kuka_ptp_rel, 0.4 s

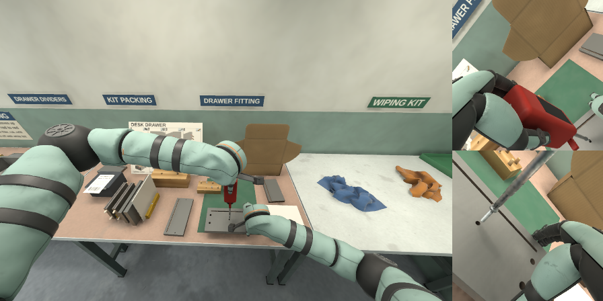R joints 41 29 -56 106 43 -102 99, 460 -69 37, 0 -2 -100, 100 1 0, 81, tips 12 -17 100, 18 92 102, 4 91 105. L joints 98 38 -80 113 92 -103 131, 456 0 252, -1 -1 -100, -100 0 1, 35, tips 12 -15 105, 17 -62 105, 3 -63 105. Torso joints 290. Base. Camera 126 3 631, 81 3 -59, 3 -100 0

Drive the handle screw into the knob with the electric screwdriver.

L: PTP_REL {A1 -0.84, A2 0.14, A3 0.19, A4 -0.94, A5 0.03, A6 0.83, A7 -1.61}
L: GRIP(20.4)
